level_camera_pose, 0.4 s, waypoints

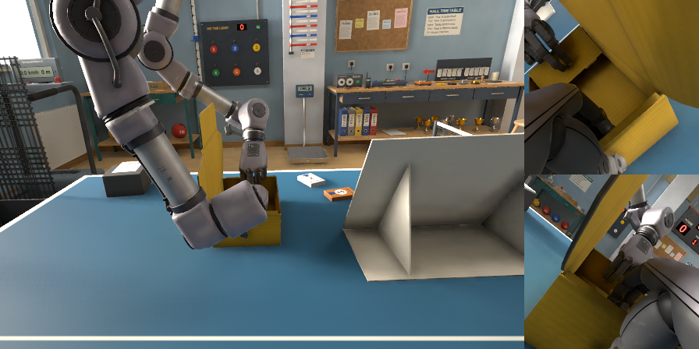R -53 345 627, 2 89 46, 0 -46 89, 48, tips 15 15 124, 23 78 125, 5 78 125, -12 41 61, -27 38 59. L -51 356 846, 2 99 16, 10 -16 98, 4, tips 15 -36 124, 21 -55 124, 5 -54 122, -12 -43 56, -28 -40 50. Base. Camera 401, -1 35 94, 100 4 0
R487586407502589546500454589048t500500500i500500500m500500500r500500500l500500500 L487589461502599516510484598004t500500500i500500500m500500500r500500500l500500500 B500500500

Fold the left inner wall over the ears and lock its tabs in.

R487589408501591541501459591047t500501500r500497507l500500501 L487590462502599516510484598001t503469486i499511496m500509496
